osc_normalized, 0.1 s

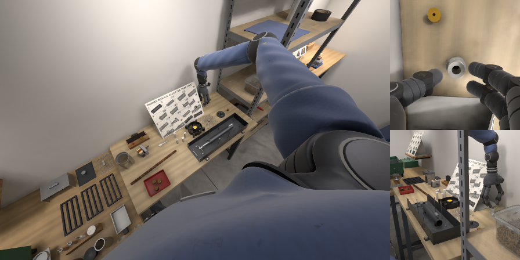R 914 -467 903, 2 -10 -99, -97 -23 1, 36, tips 0 -30 177, 15 28 178, -15 29 178. Base. Head -24 55. Camera 125 -37 1727, 52 -23 -82, -41 -91 0

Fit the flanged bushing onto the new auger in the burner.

[0.005, -0.009, -0.052, 0.000, 0.000, 0.000, 0.53, 0.000, 0.000, 0.000, 0.000, 0.000, 0.000, 0.000, 0.000, 0.000, 0.000, 0.000, 0.000, 0.000, 0.000]
